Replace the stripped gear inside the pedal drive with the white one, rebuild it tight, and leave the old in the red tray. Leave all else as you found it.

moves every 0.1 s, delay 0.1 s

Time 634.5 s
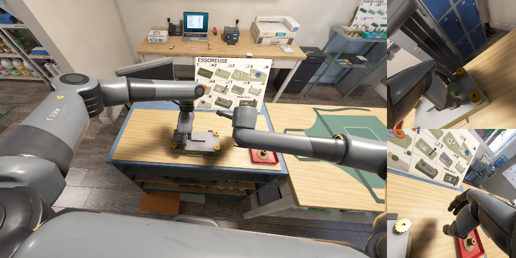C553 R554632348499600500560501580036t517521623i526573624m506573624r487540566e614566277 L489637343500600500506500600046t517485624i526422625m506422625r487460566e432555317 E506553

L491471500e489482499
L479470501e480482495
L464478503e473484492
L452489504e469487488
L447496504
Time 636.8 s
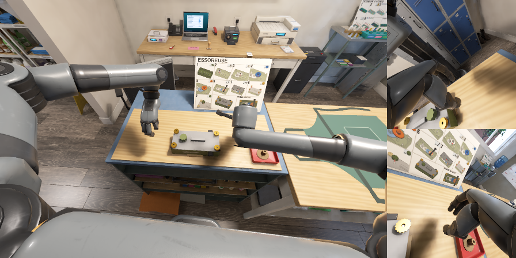C553 R554632348499600500560500580036t517521623i526573624m506573624r487540566e614566277 L454622346500600501506499600046t517485624i526422625m506422625r487460566e408544307 E506553

done
